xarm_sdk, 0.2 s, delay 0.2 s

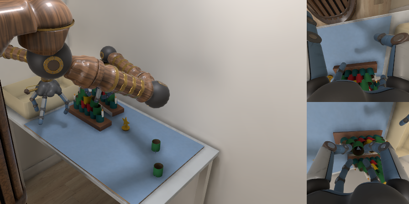R 576 129 201, 0 33 -94, 70 67 24, 56, tips 0 -38 179, 38 0 179, 0 38 179, -38 0 179. L 367 259 137, 0 0 -100, -58 81 0, 133, tips 0 76 179, 143 0 161, 0 -77 179, -146 0 158. Base. Camera -380 -985 1021, 69 52 -50, 63 -77 7
right.set_servo_cartesian([576.1, 128.6, 200.9, 166.0, -13.7, 136.9])
right.set_gripper_position(244)
right.move_thumb(0.0, -37.9, 178.8)
right.move_index(37.8, 0.1, 178.8)
right.move_middle(0.2, 37.7, 179.0)
right.move_ring(-37.9, 0.2, 178.6)
left.set_servo_cartesian([367.2, 258.9, 137.0, 179.9, -0.2, -144.2])
left.set_gripper_position(580)
left.move_thumb(0.0, 75.5, 178.8)
left.move_index(142.6, 0.0, 160.7)
left.move_middle(0.0, -77.4, 178.8)
left.move_ring(-145.7, -0.2, 157.5)
base.move(0.0, 0.0, 0.0)

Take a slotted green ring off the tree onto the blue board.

right.set_servo_cartesian([576.1, 129.5, 199.1, 165.6, -13.8, 136.9])
right.move_thumb(0.0, -38.0, 178.7)
right.move_index(38.0, 0.1, 178.7)
right.move_middle(0.2, 37.8, 179.0)
right.move_ring(-38.0, 0.2, 178.6)
left.set_servo_cartesian([367.4, 258.8, 136.9, 179.8, -0.2, -144.2])
left.set_gripper_position(543)
left.move_thumb(0.0, 74.2, 178.8)
left.move_index(144.6, 0.0, 158.6)
left.move_middle(0.0, -68.7, 178.8)
left.move_ring(-143.7, -0.2, 159.5)
base.move(0.0, -0.1, 0.0)
